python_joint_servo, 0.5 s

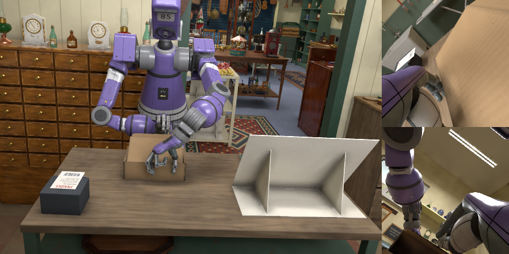R joints 49 22 -93 109 -94 -92 93, 398 20 121, 99 1 -16, 16 0 99, 0, tips 15 42 124, 24 51 125, 6 50 125, -10 41 60. L joints 93 12 -66 43 -88 64 113, 639 18 53, 12 1 -99, -9 100 0, 60, tips 15 -9 124, 23 -84 125, 7 -84 125, -10 -40 66. Torso joints 447. Base. Camera 1776 22 630, -94 7 -33, 5 100 7
right.servo_j([0.856, 0.386, -1.627, 1.900, -1.636, -1.613, 1.628])
right.gripper.move(0.000)
right.move_thumb(0.015, 0.042, 0.124)
right.move_index(0.024, 0.051, 0.125)
right.move_middle(0.006, 0.050, 0.125)
right.move_ring(-0.010, 0.041, 0.060)
left.servo_j([1.630, 0.209, -1.147, 0.757, -1.531, 1.123, 1.972])
left.gripper.move(0.060)
left.move_thumb(0.015, -0.009, 0.124)
left.move_index(0.023, -0.084, 0.125)
left.move_middle(0.007, -0.084, 0.125)
left.move_ring(-0.010, -0.040, 0.066)
torso.move(0.447)
base.move(0.000, 0.000, 0.000)

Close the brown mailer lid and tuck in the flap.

right.servo_j([0.844, 0.377, -1.627, 1.838, -1.640, -1.618, 1.680])
right.move_thumb(0.015, 0.045, 0.123)
right.move_index(0.024, 0.049, 0.125)
right.move_middle(0.006, 0.049, 0.125)
right.move_ring(-0.010, 0.041, 0.061)
left.servo_j([1.630, 0.208, -1.147, 0.756, -1.531, 1.123, 1.971])
left.move_ring(-0.010, -0.040, 0.067)
